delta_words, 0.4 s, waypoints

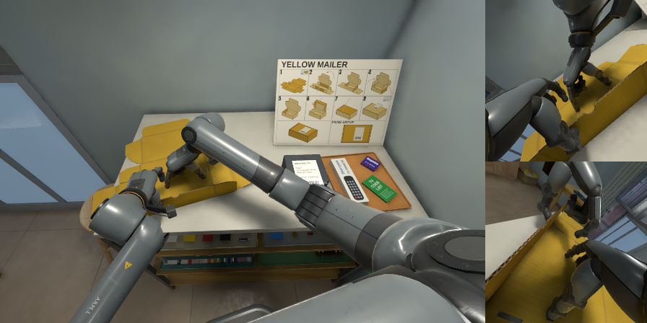R -193 578 411, -2 100 0, -97 -2 -24, 71, tips 17 -13 121, 29 104 124, 6 44 75, -13 40 67. L -243 526 329, -3 96 27, 19 27 -94, 38, tips 21 -9 115, 27 -84 118, 6 -44 75, -13 -40 67. Base. Head -17 50. Camera 592, 0 76 64, 100 0 0

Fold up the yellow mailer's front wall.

R right 2 down 18 tipnear 1 close 15t503520505i499485503m500500500r500500500 L left 41 down 20 away 32 tipnear 4 tipright 1 close 2t497498499i501499499m500500500r500500500 B500500500 E500500
